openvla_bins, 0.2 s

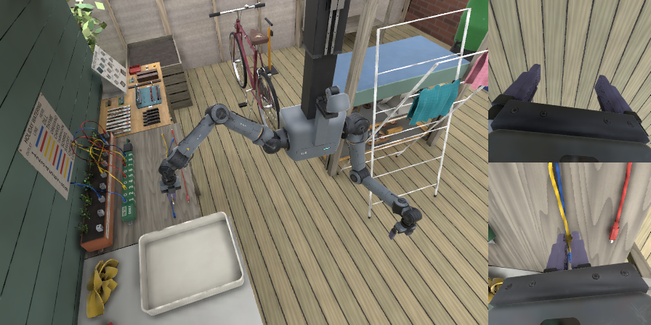R -369 183 1410, -7 76 64, 91 -21 35, 11. L 900 419 1599, 9 67 74, 98 -21 7, 94. Base. Camera 1976, -9 -67 -74

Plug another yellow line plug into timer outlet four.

118 112 114 128 133 132 0 128 128 128 128 128 128 255 128 128 128
